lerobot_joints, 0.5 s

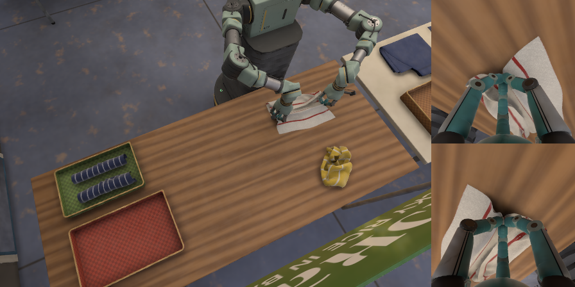R joints 104 28 -119 94 124 -80 -91, 529 -158 34, 1 0 -100, -100 9 -1, 2, tips 0 -10 143, 7 6 144, -7 4 143. L joints 92 24 -98 84 -119 100 23, 557 119 35, 0 1 -100, 100 -10 0, 0, tips 0 6 147, 3 -4 146, -12 -7 146. Torso joints 258. Base. Camera 962 -722 1203, -34 16 -93, 41 91 1
{"right_j1.pos": 104.3, "right_j2.pos": 28.5, "right_j3.pos": -118.6, "right_j4.pos": 94.0, "right_j5.pos": 124.0, "right_j6.pos": -80.3, "right_j7.pos": -91.4, "right_grip.pos": 2, "right_thumb_x.pos": 0.0, "right_thumb_y.pos": -9.8, "right_thumb_z.pos": 143.1, "right_index_x.pos": 7.1, "right_index_y.pos": 6.4, "right_index_z.pos": 143.7, "right_middle_x.pos": -7.4, "right_middle_y.pos": 3.5, "right_middle_z.pos": 142.8, "left_j1.pos": 91.6, "left_j2.pos": 24.3, "left_j3.pos": -98.2, "left_j4.pos": 83.8, "left_j5.pos": -118.7, "left_j6.pos": 99.5, "left_j7.pos": 23.2, "left_grip.pos": 0, "left_thumb_x.pos": 0.0, "left_thumb_y.pos": 5.6, "left_thumb_z.pos": 146.9, "left_index_x.pos": 2.9, "left_index_y.pos": -4.0, "left_index_z.pos": 146.5, "left_middle_x.pos": -11.5, "left_middle_y.pos": -7.0, "left_middle_z.pos": 145.7, "t1.pos": 257.9, "forward.pos": 0.0, "left.pos": 0.0, "turn_left.pos": 0.0}

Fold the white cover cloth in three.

{"right_j1.pos": 106.8, "right_j2.pos": 28.2, "right_j3.pos": -118.1, "right_j4.pos": 93.9, "right_j5.pos": 127.8, "right_j6.pos": -83.0, "right_j7.pos": -90.6, "right_grip.pos": 0, "right_thumb_x.pos": 0.0, "right_thumb_y.pos": 1.3, "right_thumb_z.pos": 138.1, "right_index_x.pos": -6.6, "right_index_y.pos": -4.4, "right_index_z.pos": 133.7, "right_middle_x.pos": 7.6, "right_middle_y.pos": -4.4, "right_middle_z.pos": 133.9, "left_j1.pos": 93.9, "left_j2.pos": 24.6, "left_j3.pos": -97.7, "left_j4.pos": 84.5, "left_j5.pos": -117.3, "left_j6.pos": 101.3, "left_j7.pos": 22.5, "left_grip.pos": 8, "left_thumb_x.pos": 0.0, "left_thumb_y.pos": -12.4, "left_thumb_z.pos": 136.1, "left_index_x.pos": -17.2, "left_index_y.pos": 9.5, "left_index_z.pos": 130.0, "left_middle_x.pos": 8.4, "left_middle_y.pos": 4.5, "left_middle_z.pos": 132.6, "t1.pos": 258.0, "forward.pos": 0.0, "left.pos": 0.0, "turn_left.pos": 0.0}
